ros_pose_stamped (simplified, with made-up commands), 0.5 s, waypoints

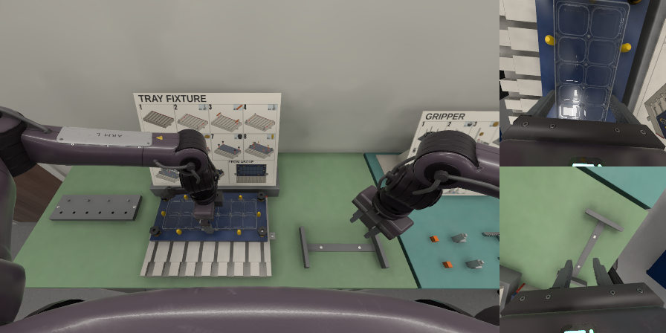R 320 -301 136, 0 0 -100, -86 -52 0, 38. L 385 118 69, 0 0 -100, 100 0 0, 99. Base. Head 0 54. Camera 128 -1 674, 59 0 -81, 0 -100 0
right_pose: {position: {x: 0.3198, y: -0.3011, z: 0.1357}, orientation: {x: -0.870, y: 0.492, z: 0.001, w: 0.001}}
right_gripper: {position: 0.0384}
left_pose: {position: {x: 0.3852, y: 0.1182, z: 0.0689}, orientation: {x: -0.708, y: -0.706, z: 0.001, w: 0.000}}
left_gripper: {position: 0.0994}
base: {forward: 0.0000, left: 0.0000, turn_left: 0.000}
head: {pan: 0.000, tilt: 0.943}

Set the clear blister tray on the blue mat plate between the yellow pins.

right_pose: {position: {x: 0.3197, y: -0.3010, z: 0.1357}, orientation: {x: -0.870, y: 0.492, z: 0.001, w: 0.001}}
left_pose: {position: {x: 0.3853, y: 0.1182, z: 0.0684}, orientation: {x: -0.710, y: -0.704, z: 0.001, w: 0.001}}
left_gripper: {position: 0.1100}
